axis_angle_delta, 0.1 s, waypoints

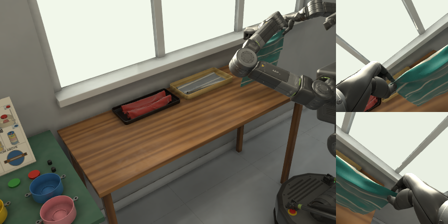R 533 -124 296, 29 1 -96, 96 1 29, 0, tips 15 41 123, 16 55 124, 7 45 63, -10 43 56, -22 42 51. L 533 133 297, 29 0 -96, -96 0 -29, 0, tips 16 -40 123, 16 -55 124, 7 -45 63, -10 -43 56, -22 -42 51. Base. Camera -550 1330 937, 71 -44 -55, -56 -83 -6

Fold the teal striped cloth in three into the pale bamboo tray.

right position: -0.1 -0.2 0.0; rotation: 0.10 0.98 -0.15 0.6; gripper: 0.0; thumb: 0.1 0.9 -0.3; index: 0.1 -1.0 -0.4; middle: 0.0 0.0 0.0; ring: 0.0 0.0 0.0; little: 0.1 -0.1 0.2
left position: -0.1 -0.2 0.0; rotation: -0.08 1.00 0.02 0.6; gripper: 0.0; thumb: 0.1 -0.9 -0.3; index: 0.1 0.7 -0.3; middle: 0.0 0.0 0.0; ring: 0.0 0.0 0.0; little: 0.1 0.1 0.2
base: 0.1 0.4 0.0
